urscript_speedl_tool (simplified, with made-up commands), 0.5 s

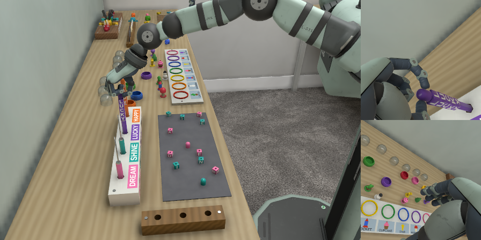R 83 270 1217, 0 100 0, -89 0 46, 81, tips 13 -10 103, 18 89 104, 3 90 105, -11 90 102. L -180 432 792, 0 100 0, 96 0 30, 1, tips 6 -29 90, 23 -48 92, 5 -37 60, -9 -35 53. Base. Camera 600, -1 54 84, 100 1 0

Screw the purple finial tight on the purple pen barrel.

right: speedl(in_tool([0.000, 0.000, 0.000, 0.00, 0.00, 0.00]), a=5)
right: rq_move(0)
right: set_thumb([0.000, 0.000, 0.000])
right: set_index([0.000, 0.000, 0.000])
right: set_middle([0.000, 0.000, 0.000])
right: set_ring([0.000, 0.000, 0.000])
left: speedl(in_tool([0.000, 0.000, 0.000, 0.00, 0.00, 0.00]), a=5)
left: rq_move(226)
left: set_thumb([0.026, 0.005, 0.000])
left: set_index([-0.019, -0.008, 0.000])
left: set_middle([0.000, 0.000, 0.000])
left: set_ring([0.000, 0.000, 0.000])
set_base([0.000, 0.000, 0.000])
